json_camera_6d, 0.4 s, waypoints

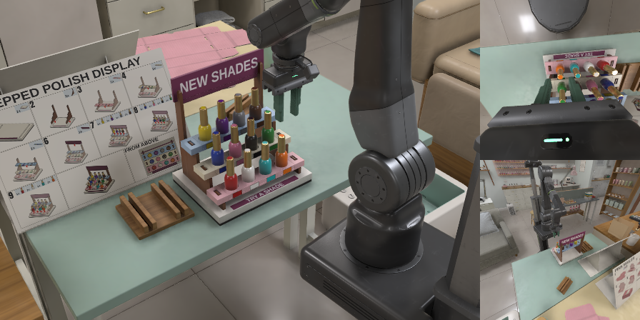R 109 -110 1355, 2 81 59, -82 36 -45, 34. Base. Camera 921, -3 -81 -58
{"arm": {"position": [0.109, -0.110, 1.355], "rotation": [0.575, 0.472, -0.668, -0.818, 0.356, -0.452], "gripper": 0.034}, "base": [0.000, 0.000, 0.000]}

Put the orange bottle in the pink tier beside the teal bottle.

{"arm": {"position": [0.123, -0.170, 1.283], "rotation": [0.572, 0.471, -0.672, -0.820, 0.355, -0.449], "gripper": 0.034}, "base": [0.000, 0.000, 0.000]}
